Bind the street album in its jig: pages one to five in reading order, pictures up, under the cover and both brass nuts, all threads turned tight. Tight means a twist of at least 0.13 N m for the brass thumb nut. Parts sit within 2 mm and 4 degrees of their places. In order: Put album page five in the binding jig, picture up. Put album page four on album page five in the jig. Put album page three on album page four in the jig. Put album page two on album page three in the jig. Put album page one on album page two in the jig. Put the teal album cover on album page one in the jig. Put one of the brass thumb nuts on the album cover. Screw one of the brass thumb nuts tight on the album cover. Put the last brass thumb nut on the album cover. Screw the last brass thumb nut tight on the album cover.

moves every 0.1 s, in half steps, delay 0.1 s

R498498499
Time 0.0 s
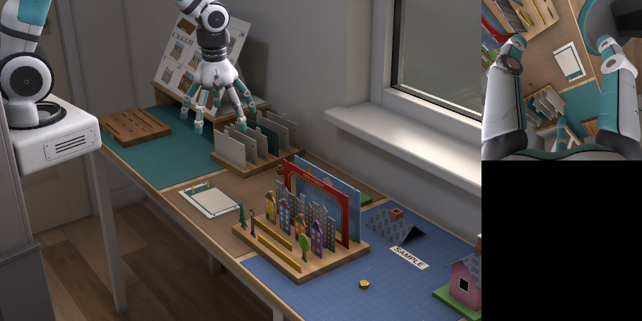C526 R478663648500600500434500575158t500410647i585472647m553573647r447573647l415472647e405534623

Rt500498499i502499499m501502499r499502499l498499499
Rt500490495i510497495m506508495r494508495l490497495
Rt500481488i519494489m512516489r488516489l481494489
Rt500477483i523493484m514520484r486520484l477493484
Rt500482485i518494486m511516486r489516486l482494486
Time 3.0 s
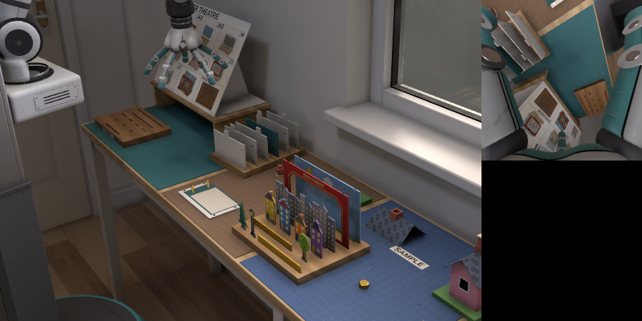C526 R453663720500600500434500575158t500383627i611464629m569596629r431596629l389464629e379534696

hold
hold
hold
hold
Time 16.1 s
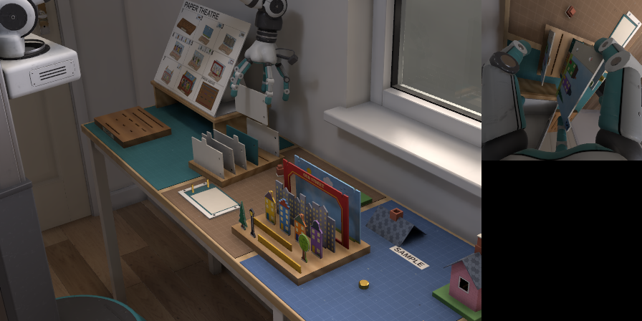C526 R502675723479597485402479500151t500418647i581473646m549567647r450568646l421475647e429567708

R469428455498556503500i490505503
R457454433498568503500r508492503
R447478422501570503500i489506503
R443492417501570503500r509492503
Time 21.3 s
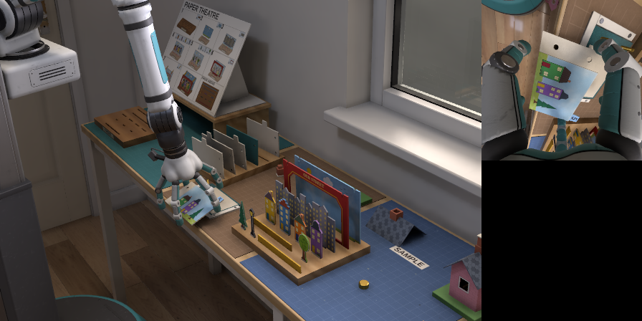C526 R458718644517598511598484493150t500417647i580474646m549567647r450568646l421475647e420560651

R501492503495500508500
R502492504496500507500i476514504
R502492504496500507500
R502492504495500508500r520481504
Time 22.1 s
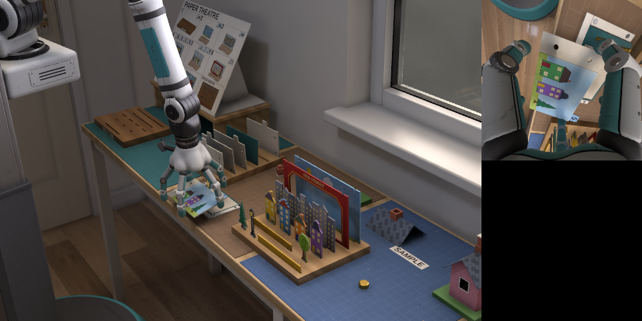C526 R460716647502600502600498494150t500417647i580474646m549567647r451568646l421475647e423558659

R518492528490500513500r521480504
R527498543492500514500i475515504
R534502555492502514500
R527508548494502510500i474515504r522480504
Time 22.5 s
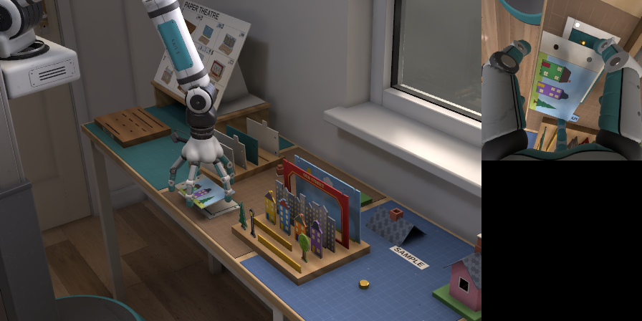C526 R465715654493600496600506494150t500417647i580474646m549567647r451568646l421475647e426560666

R516510531497500505500
R506506513
hold
Ri473515504
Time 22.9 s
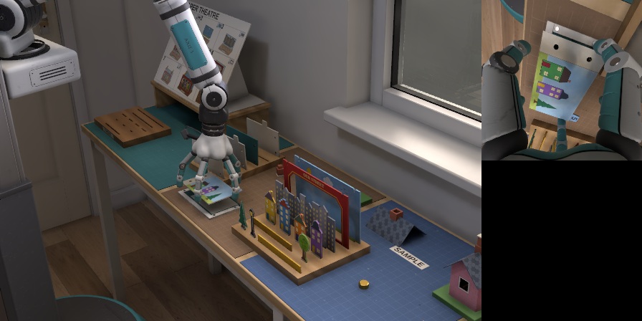C526 R469717660489599493599510494150t500417647i580474646m549567647r451568646l421475647e430564672

Rr522479504
R499498502r523479504
R501500503499500502500
R502504504i473516503
R504506505499500502500
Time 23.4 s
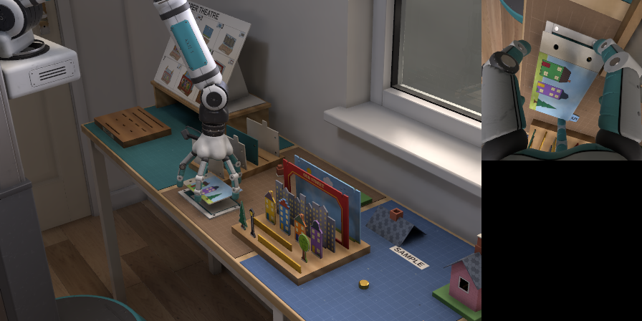C526 R469717660489599493599511494150t500417647i580474646m549567647r451568646l421475647e430564672

R502506504498500503500i472516503
R501506503r523478504
R497508501500498500500r524478504
R498508499503498495500i472516503
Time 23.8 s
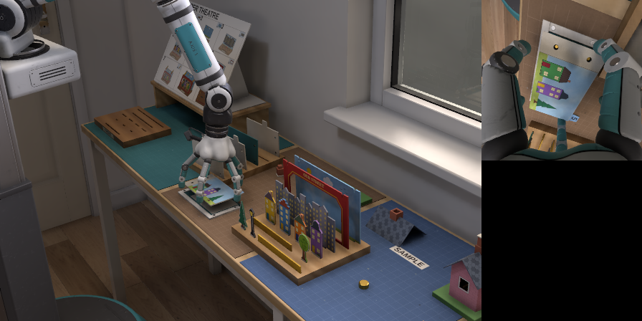C526 R470719661487599492599513493150t500417647i580474646m549567647r450568646l421475647e431567673

R497512498505500492500
R494516499510500485500
R491516499513500480500t500497500i474516504m501502500r523479504l498499499
R493506496t500496500i475515505m502503500r522481505l496499499
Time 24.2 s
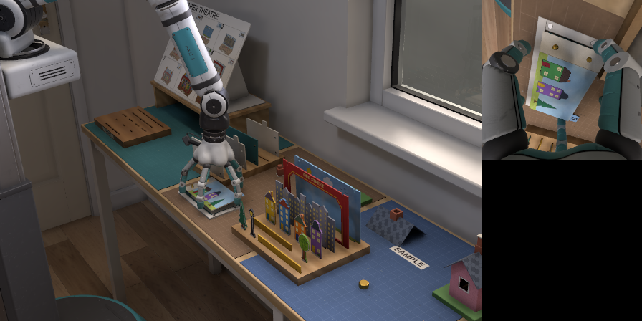C526 R469723661495600498600504495150t500417647i580474646m549567647r450568646l421475647e431567669

Rt500498500m501501500r523480505l498499500
Rt500496500i478514506m502503500r520483506l496499500
R496498500t500499500i476515505m501501500r521482505l499500500
R496496500t500496500i480513506m502503500r519486506l497499500
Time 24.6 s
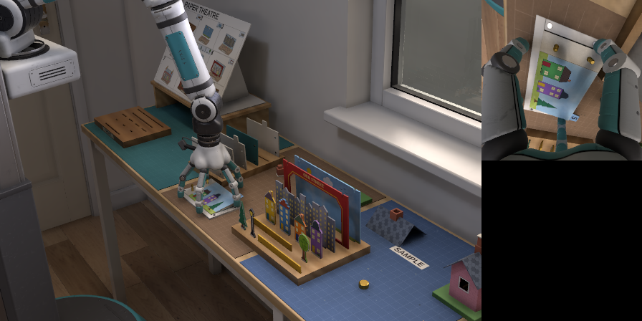C526 R469724660499600500600501495155t500413647i580474647m551570646r451568647l418473646e431567669

Rt500495498i485511505m503505498r515490505l494498498
Rt500495498i486510505r514491505
Ri487509504r513491504
Ri489508504r511492504
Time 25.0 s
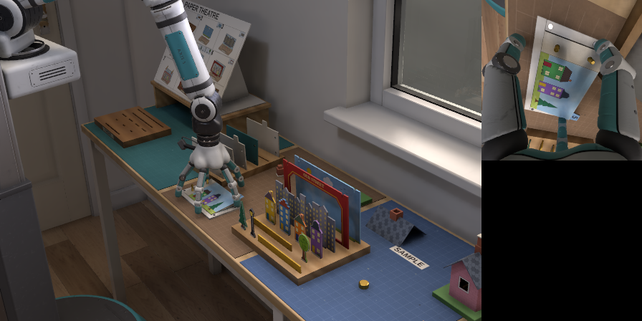C526 R469723660499600499600501495158t500407645i582475648m554575645r451570649l412472645e431567669

Ri490507503m501500500r510493503
R497498501501500498500i491506502r508494502
Ri492505502r507494502
Ri494504501r506495501
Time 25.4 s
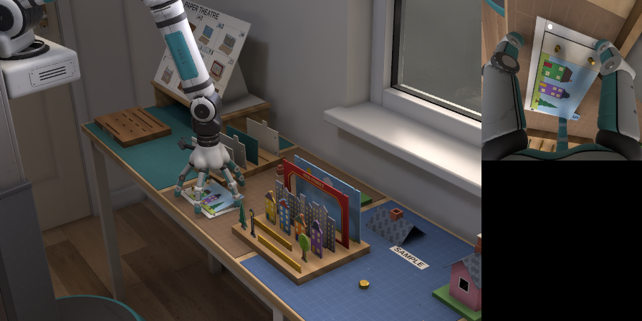C526 R469723660499600500600501495158t500407644i582476648m555576645r451571648l411471645e430567669

R498498499i495503501r504496501
Ri497502501r503497501
Ri498502501r502498501
Ri499501501r501499500
Ri499500500r500499500
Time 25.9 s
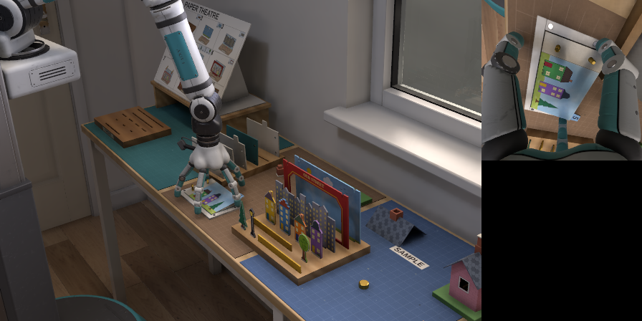C526 R469723660499600500600501495158t500407644i584475647m555575645r451571647l411471645e430567668

Ri500499500r499500499
Ri501499499r498501499
Ri502498499r497502499
Ri504498498r496503499
Ri504498498r497503498
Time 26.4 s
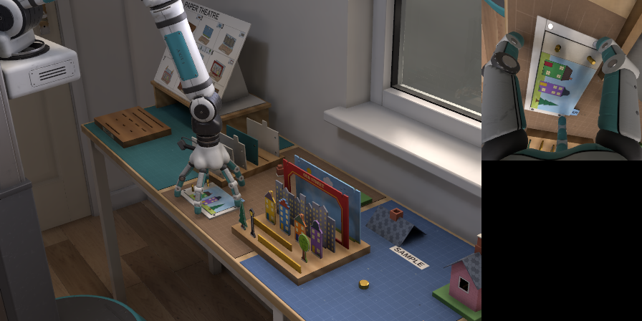C526 R469723660499600500600501495158t500407644i584474647m555575645r449572646l411471645e430567668

Ri503498499r498502499
hold
hold
hold
R497478501
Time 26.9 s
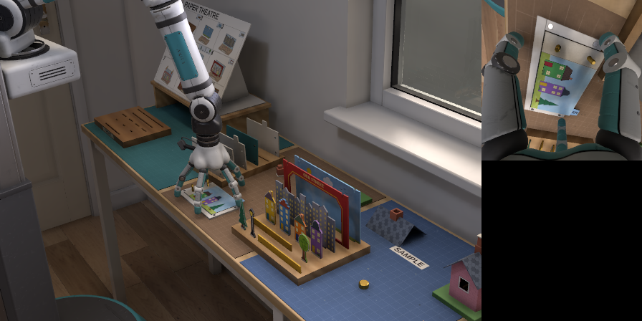C526 R469723660499600500600501495158t500407644i588471645m555575645r445576645l411471645e430567669

R496456500
R495434497
R495424497500502500500
R497448498
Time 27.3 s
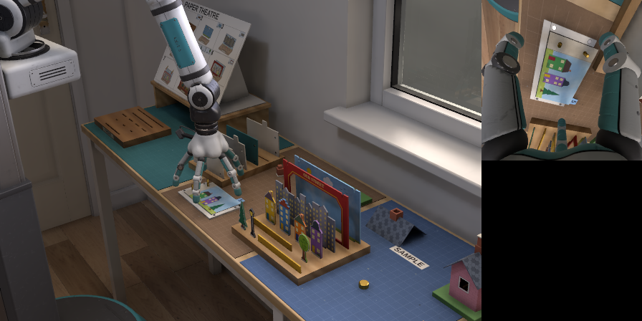C526 R469711660500600500600500494158t500407644i588471645m555575645r445575645l411471645e425556669

R496482500500500500500
hold
R500500500
R500494500500496500500
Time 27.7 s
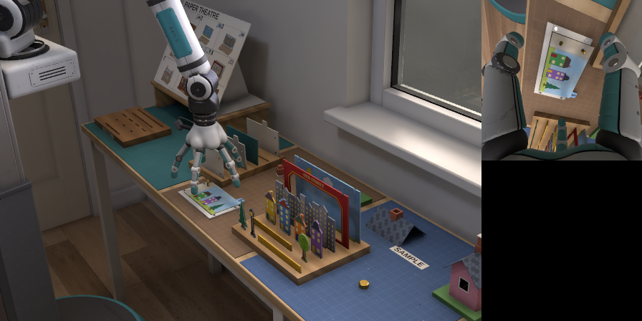C526 R468709659500600500600500494158t500407645i588471645m555575645r445575645l411471645e424555669

R499466502501476498500
R498432503502454497500
R496404502505434496500
R496390502505422496500i501500500
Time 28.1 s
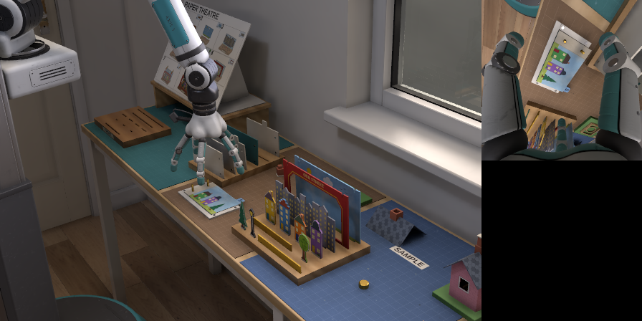C526 R469699660501600501598499519158t500407645i588471645m555575645r445575645l411471645e421549670

R498380503507414497500t500499500i501500499m500501500r499501500
R500376504508410498500r499501499
R500374507507408500500
R503374511506408501500
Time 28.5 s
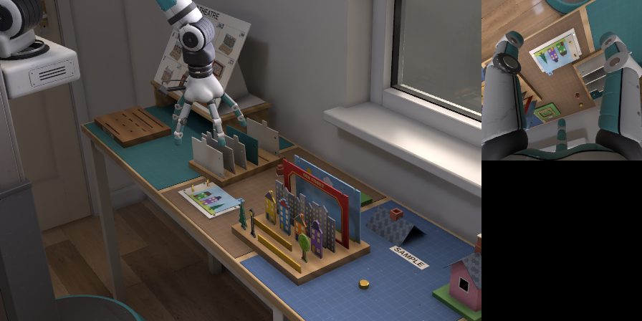C526 R469669661500600508559493581158t500406644i589471644m555576645r445576644l411471645e403530673

R508384533508408503500
R513402562508408503500
R519436594507406504500t500499499i501500499m501501499l498499499
R522474615506406506500
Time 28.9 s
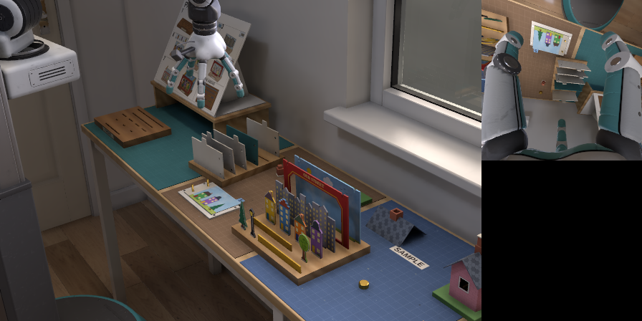C526 R471648674492599510492489599158t500405644i589471644m555577644r444576644l411471644e396525680

R522518615505408508500
R521550605505410508500
R516582581503410507500
R509606553503408507500
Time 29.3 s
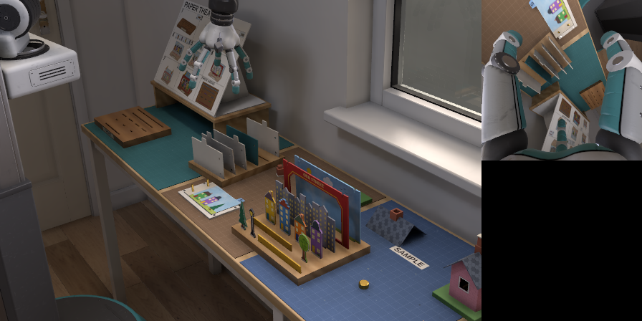C526 R475655695482598504437485576158t500405644i590471643m556577644r444576644l409471644e404530687

R504618535500408507500
R503620525499410506500
R502602520500426504500
R499576513499446502500
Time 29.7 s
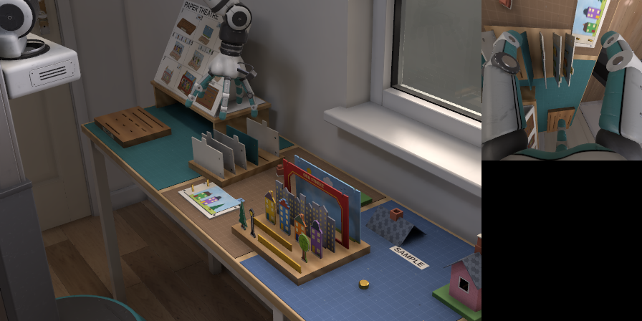C526 R477683703477597488403479513158t500405644i590471643m556577644r444576644l409471644e421549698

R499540506500468500500
hold
hold
hold
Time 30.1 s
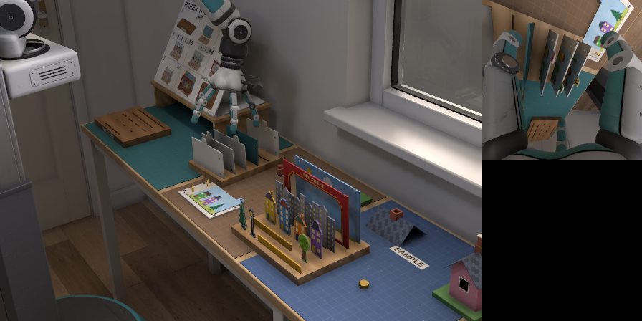C526 R477688704479597485402479499158t500405644i590471643m556577644r444576644l409471644e423552700

R498498499
R498508499
R500530500
R500548500
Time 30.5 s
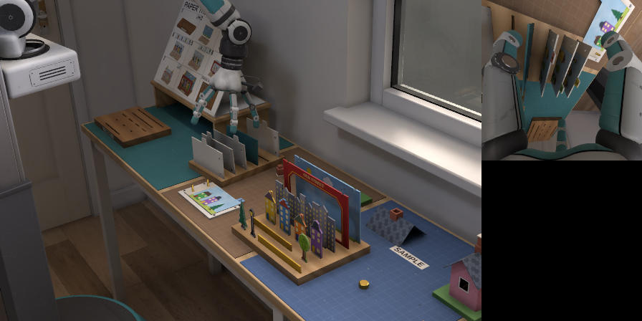C526 R477690704479597485402479500158t500405644i590471643m556577644r444576644l409471644e423552700

R499554502
R499552502
R500548500
R498540499t500503502m498497502r501498502l503501502
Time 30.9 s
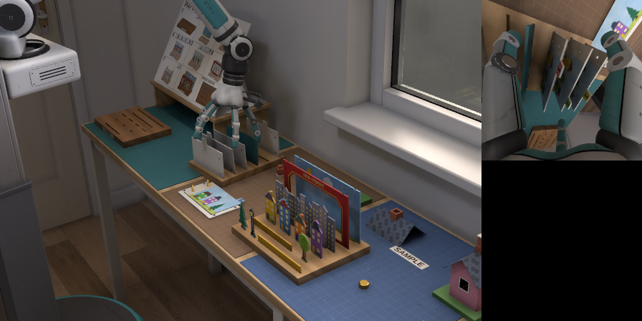C526 R478702704479597485402479500158t500405644i590471643m556577644r444576644l409471644e428560701

R498530499t500502501i502499499m499498501r501500500l501500501
R498520499t500505502i496501502m496494503r504495502l507502503
Rt500501500i500500501m499499500r501499500l501500500
Rt500498499r499501499l501500500
